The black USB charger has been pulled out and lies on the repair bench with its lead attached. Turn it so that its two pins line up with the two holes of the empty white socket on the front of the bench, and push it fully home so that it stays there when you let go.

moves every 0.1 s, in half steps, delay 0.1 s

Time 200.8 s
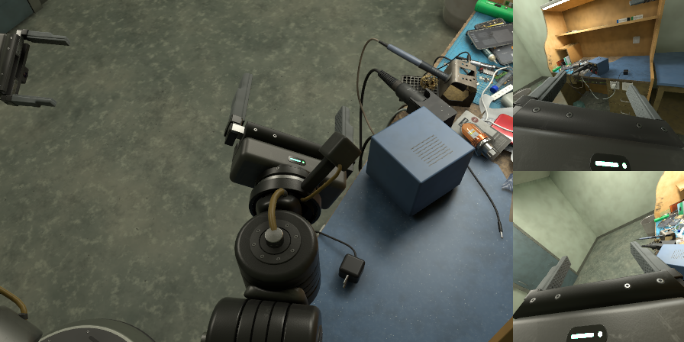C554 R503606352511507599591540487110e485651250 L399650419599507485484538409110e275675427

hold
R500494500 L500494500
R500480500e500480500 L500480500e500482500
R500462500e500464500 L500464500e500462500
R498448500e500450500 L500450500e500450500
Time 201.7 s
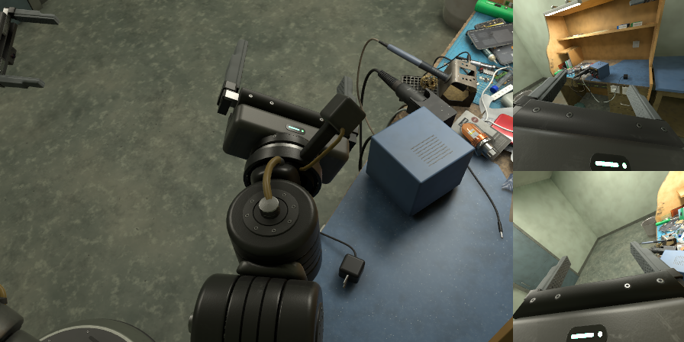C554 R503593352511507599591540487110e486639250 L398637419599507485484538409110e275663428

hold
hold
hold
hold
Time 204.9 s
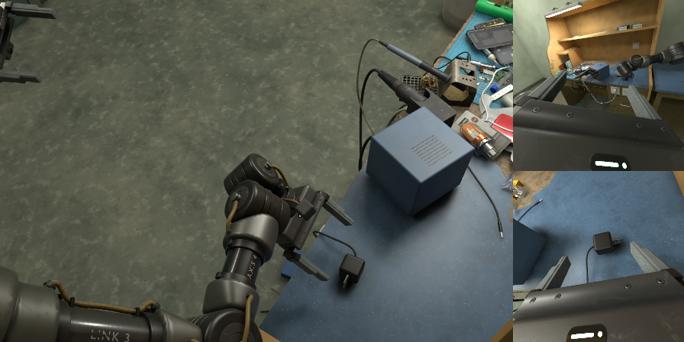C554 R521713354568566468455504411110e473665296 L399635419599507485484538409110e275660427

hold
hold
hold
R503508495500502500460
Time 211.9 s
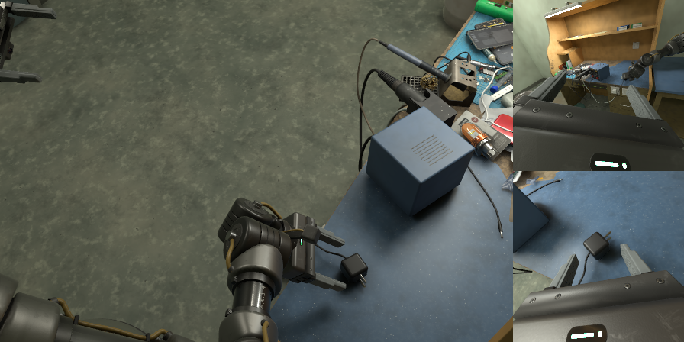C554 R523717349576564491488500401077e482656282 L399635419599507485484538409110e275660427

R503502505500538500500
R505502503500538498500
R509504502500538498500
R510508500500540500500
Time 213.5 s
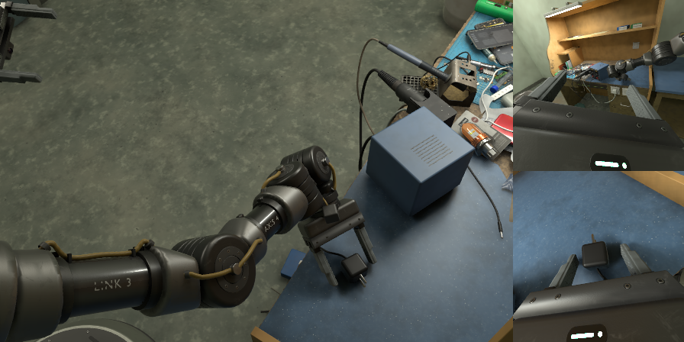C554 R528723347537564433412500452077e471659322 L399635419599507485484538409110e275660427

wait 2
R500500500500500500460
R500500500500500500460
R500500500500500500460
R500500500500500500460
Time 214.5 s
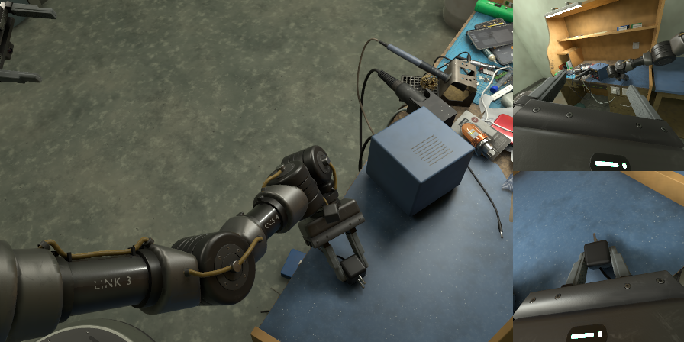C554 R528723347537564433412500452039e471659323 L399635419599507485484538409110e275660427

R500494500500500500490
R500486500
R500474498
R500460498
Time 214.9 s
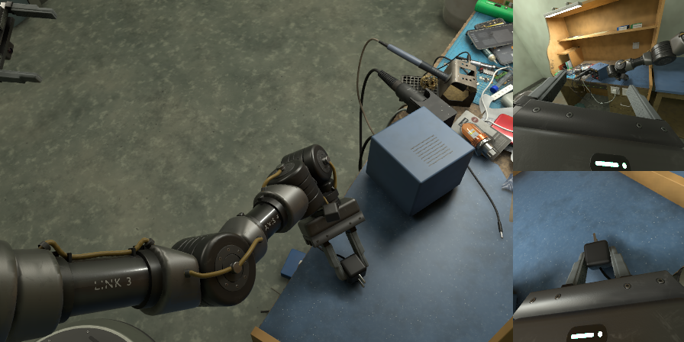C554 R528722347537564433412500452039e471659322 L399635419599507485484538409110e275660427

R500458498
R502466500
R500480500
hold
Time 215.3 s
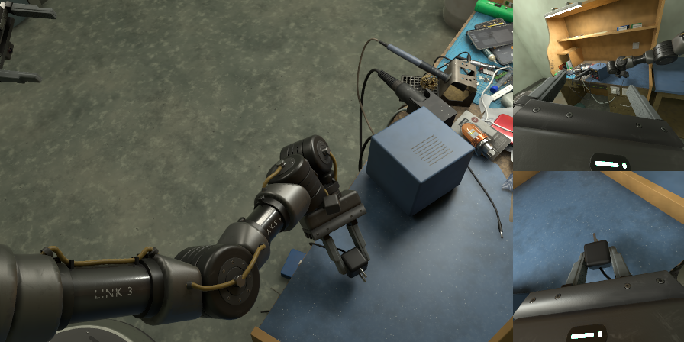C554 R528715347537564433412500452039e472660318 L399635419599507485484538409110e275660427

hold
hold
R500498500
hold
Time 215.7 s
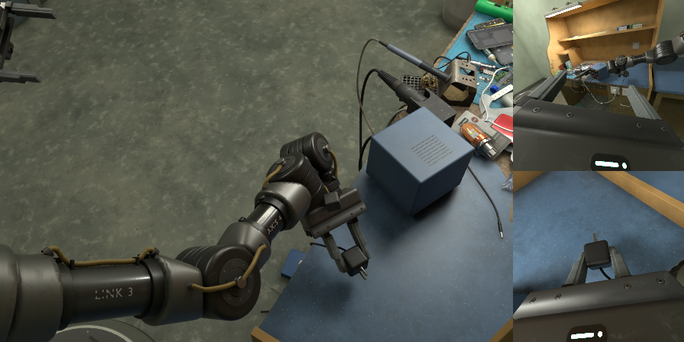C554 R528714347537564433412500452039e473660318 L399635419599507485484538409110e275660427

hold
hold
hold
hold
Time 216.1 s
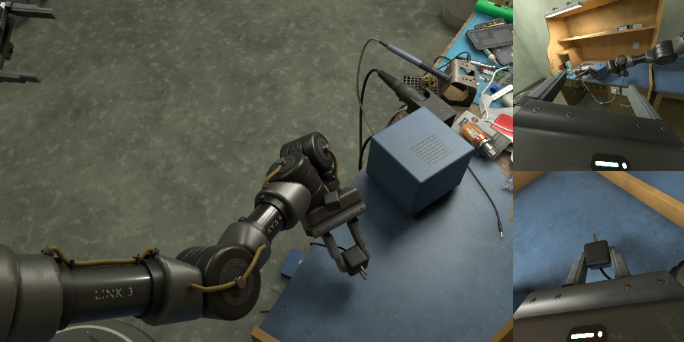C554 R528713347537564433412500452039e473660318 L399635419599507485484538409110e275660427

hold
hold
hold
hold
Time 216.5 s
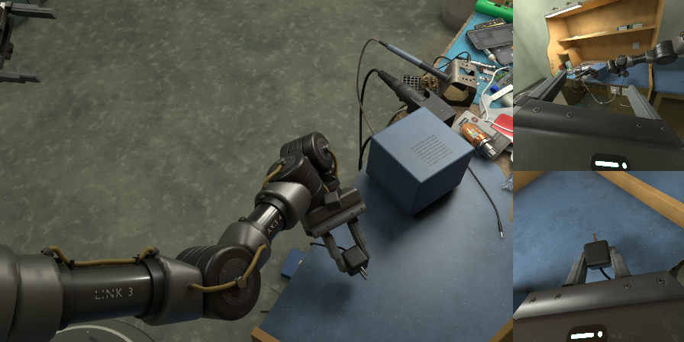C554 R528713347537564433412500452039e473660318 L399635419599507485484538409110e275660427

R494500501504496499500
R491502504505492497500
R483502508511486495500
R476502512515482492500
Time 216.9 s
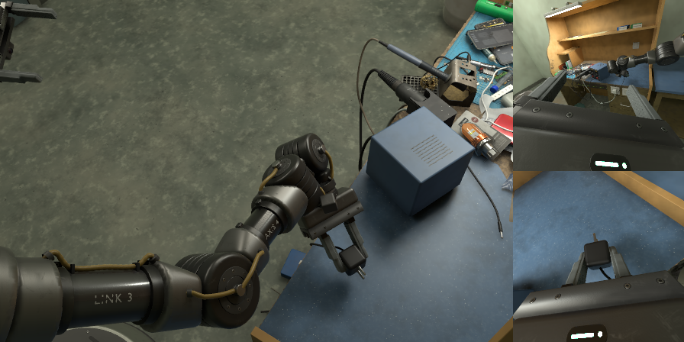C554 R527714348540565436414502449039e472661316 L399635419599507485484538409110e275660427

R467502516520476491500
R462504520522472489500
R460502522524470488500
R460504522524472490500
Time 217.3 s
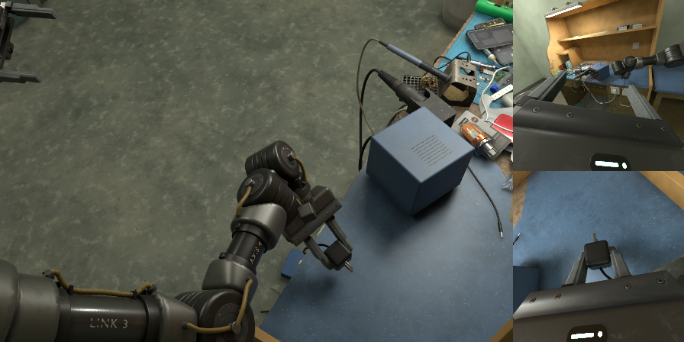C554 R520714351554570453424516436039e470666305 L399635419599507485484538409110e275660427

R462502522524470490500
R460504522524470488500
R461502524526470488500
R459502524526470490500
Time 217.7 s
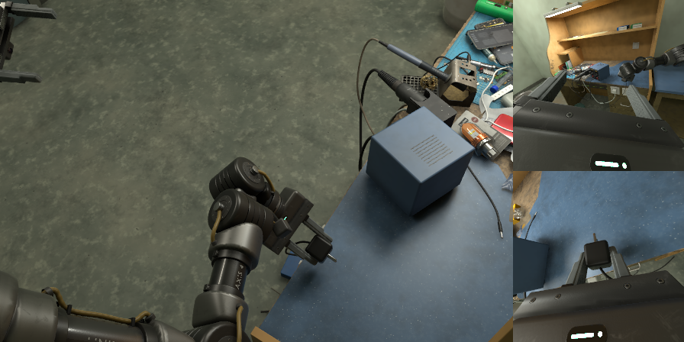C554 R512715356567571478441533427039e470668293 L399635419599507485484538409110e275660427

R459500524524470490500
R457500525524470490500
R459498524524472490500
R460500522522474490500
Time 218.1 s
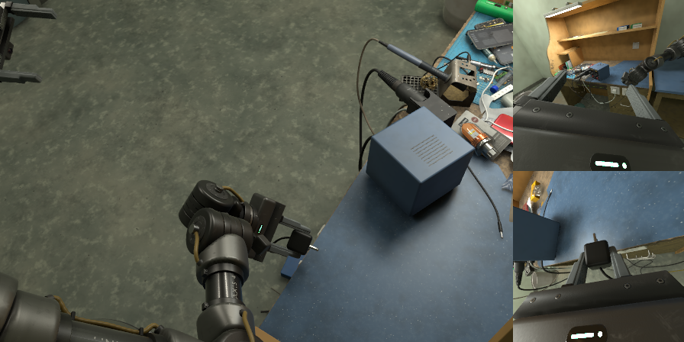C554 R505715360574568502457548424039e478660285 L399635419599507485484538409110e275660427

R464500521518476491500
R469500518517478494500
R469498518517480494500
R469502516518482491500e520426615
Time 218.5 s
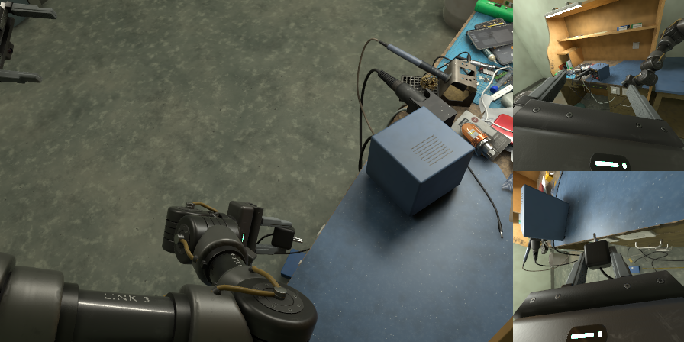C554 R496715364575561526476563426039e491642294 L399635419599507485484538409110e275660427

R471506515520486489500
R479512515523492486500
R487520513525502486500
R492528508528510487500
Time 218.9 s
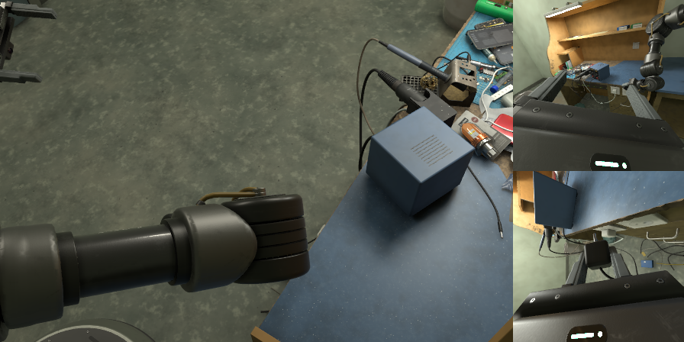C554 R491717367577550541487575435039e492630319 L399635419599507485484538409110e275660427

R497538503530518487500
R498544500530522487500
R500544500530524487500
R498544500530524487500
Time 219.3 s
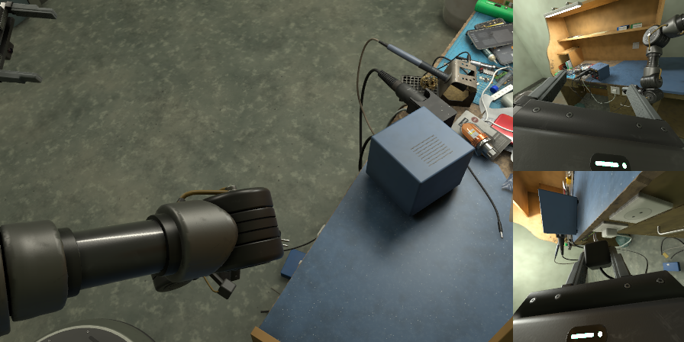C554 R490724367584536540487586450039e484640327 L399635419599507485484538409110e275660427

R498544499530524487500
R498546499530524487500
R500546498530524489500
R501546496530522489500
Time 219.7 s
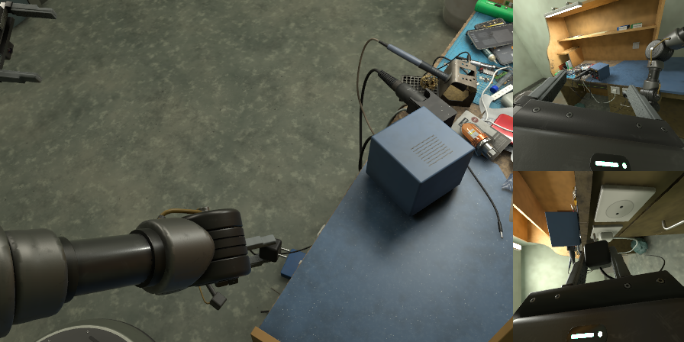C554 R490734367594518529489596474039e472655329 L399635419599507485484538409110e275660427

R506542492528522487500
R510538489523520486500
R515532486520518489500
R515524484515514492500
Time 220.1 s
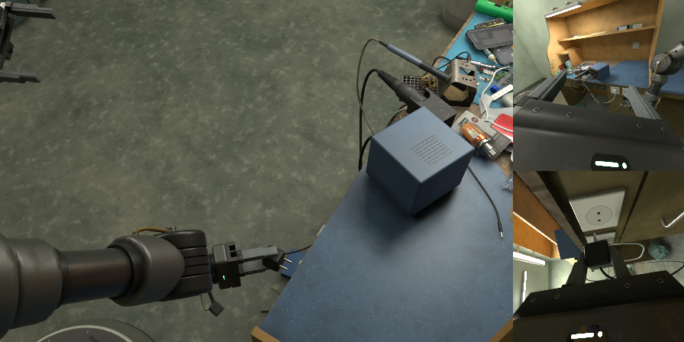C554 R492742366598505517496600493039e457668328 L399635419599507485484538409110e275660427

R515514486509508494500
R510506491505504495500
R507502496
hold
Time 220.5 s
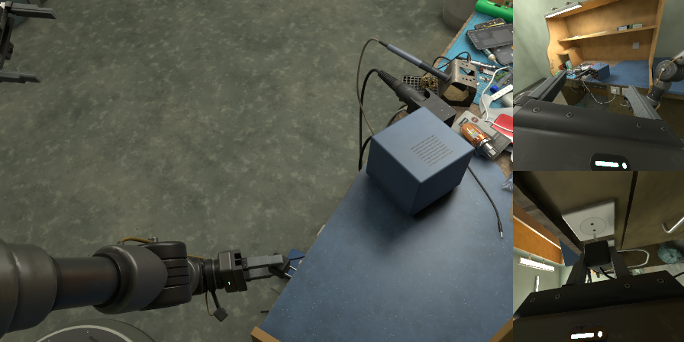C554 R494745363599500512500600500039e448673327 L399635419599507485484538409110e275660427

hold
hold
R500500500
hold
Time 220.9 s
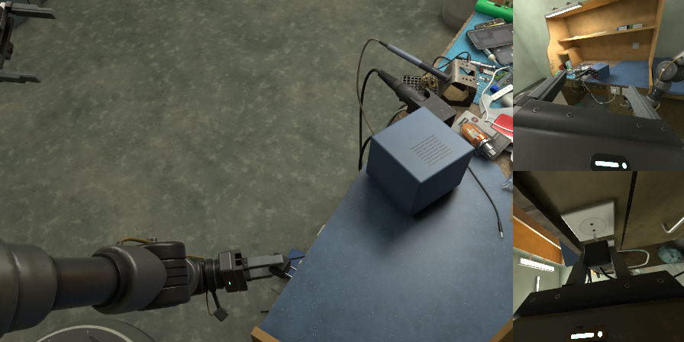C554 R494745363599500512500600500039e447674327 L399635419599507485484538409110e275660427

hold
hold
hold
hold
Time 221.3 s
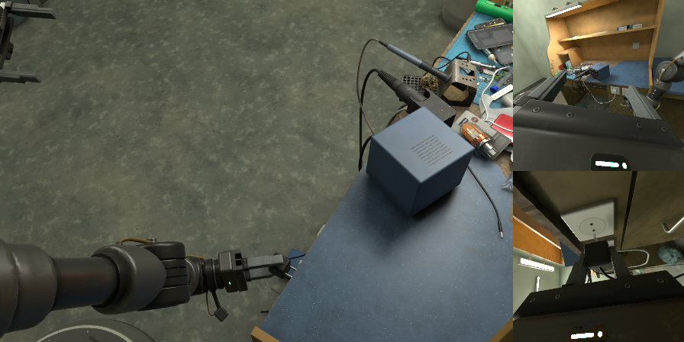C554 R494745363599500512500600500039e447674327 L399635419599507485484538409110e275660427

hold
hold
R507498496
R515496492
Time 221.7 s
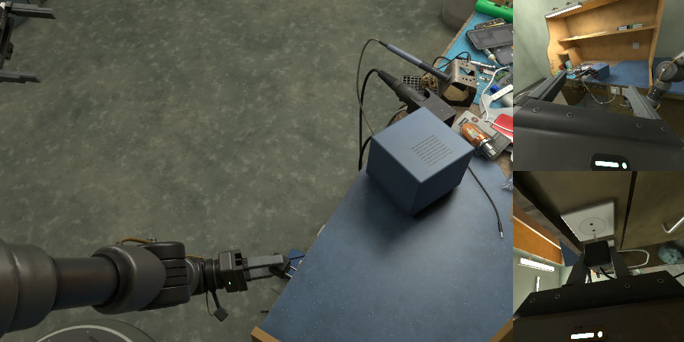C554 R494745363599500512500600500039e447674327 L399635419599507485484538409110e275660427

R521496487500502500500
R523496484
R523498484
R519500487
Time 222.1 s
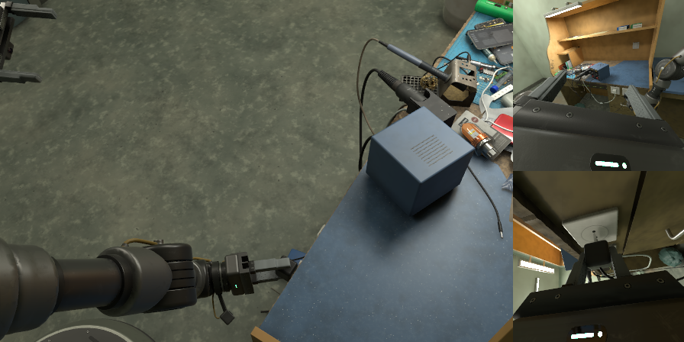C554 R499745361599500511500600500039e450673326 L399635419599507485484538409110e275660427

R518500488
R519500487
R527500483
R530500480
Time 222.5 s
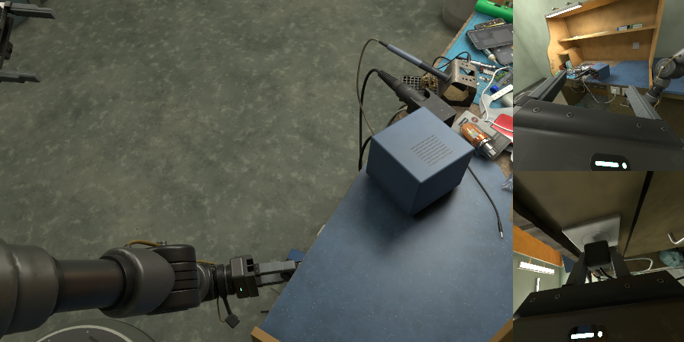C554 R501745359599500511500600500039e452672325 L398635419599507485484538409110e275660427

R529500483
R529500483
R530500480
hold
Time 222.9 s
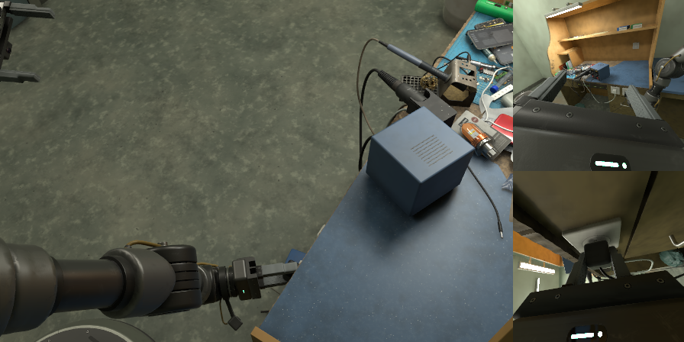C554 R502745359599500512500600500039e453672324 L398635420599507485484538409110e275660427

hold
R529500483500504500500
hold
R529500483
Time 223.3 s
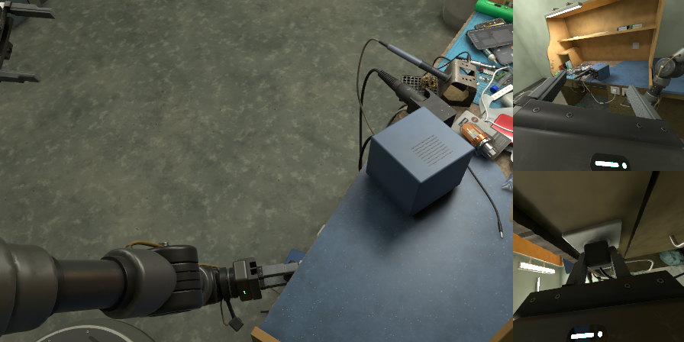C554 R502745358599500513500600501039e453672324 L398635419599507485484538409110e275660427

R530500480
R532500480 L503500497
R534500479
R536500479
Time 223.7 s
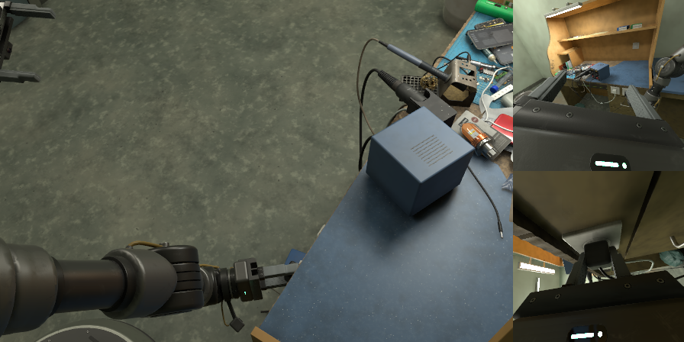C554 R503745358599500513500600501039e454672324 L398635420599507485484538409110e275660427

hold
hold
hold
hold
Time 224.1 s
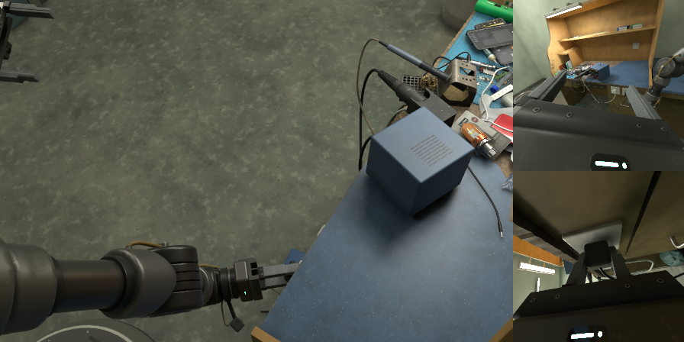C554 R503745358599500513500600500039e454672324 L398635420599507485484538409110e275660427

hold
R532500480
R529500483
R523500486
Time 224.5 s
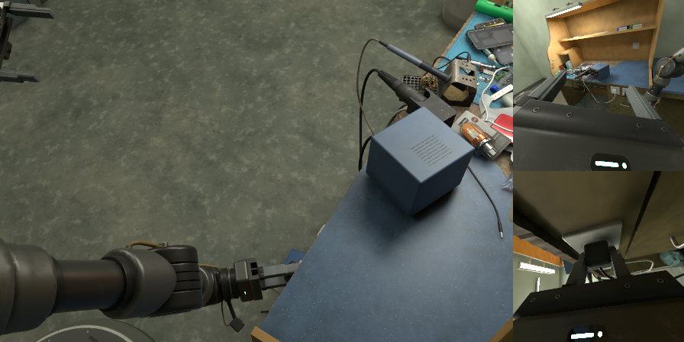C554 R503745358599500513500600500039e454672324 L398635420599507485484538409110e275660427

R517500492
R511500495
R503500497
R502500500
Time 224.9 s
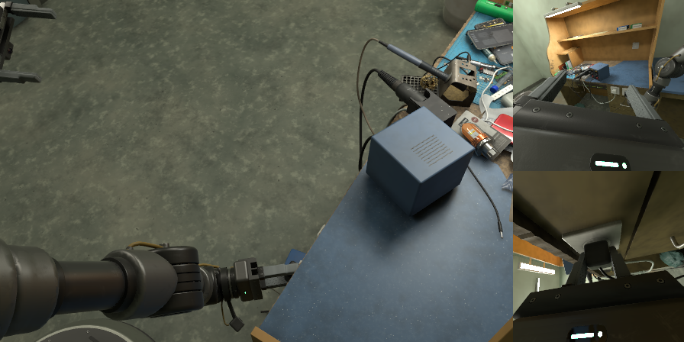C554 R503745358599500512500600500039e453672324 L398635419599507485484538409110e275660427

R499500502
hold
R497500503
hold
hold
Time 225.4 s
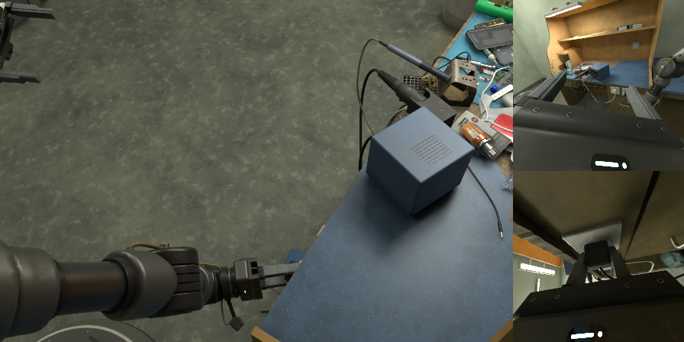C554 R503745358599500511500600500039e453672324 L399635419599507485484538409110e275660427

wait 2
R497500503500500500536
hold
R497500503 L502500500
hold
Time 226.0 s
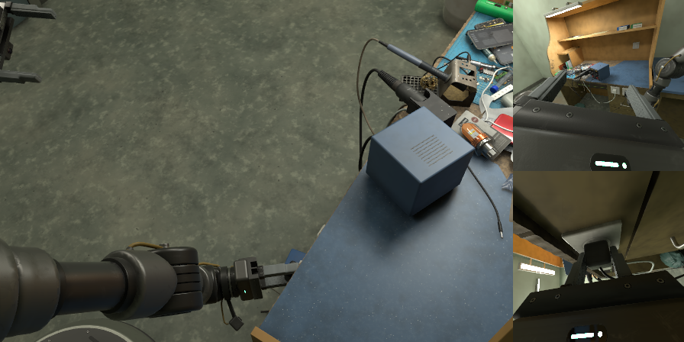C554 R503745358599500511500600500049e453672324 L398635419599507485484538409110e275660427

hold
L500500500
R495500497
R487500499
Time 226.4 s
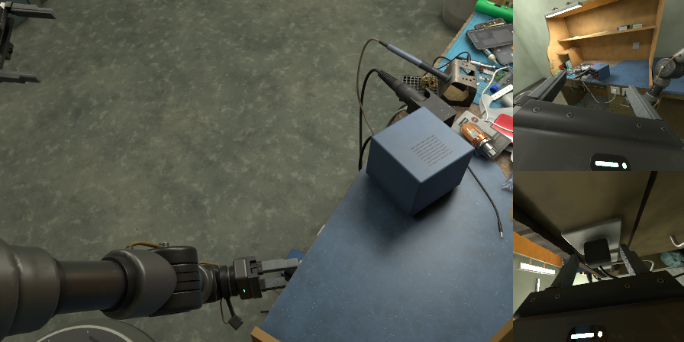C554 R502745359599500511500600500075e453672324 L399635419599507485484538409110e275660427

R473500498
R458500498
R446500499
R435500503
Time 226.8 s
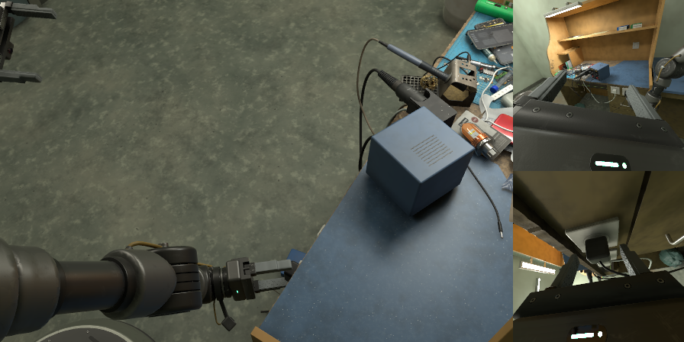C554 R499745358599500511500600500075e452673324 L399635419599507485484538409110e275660427

R431500511
R430498517
R439500521
R457500517
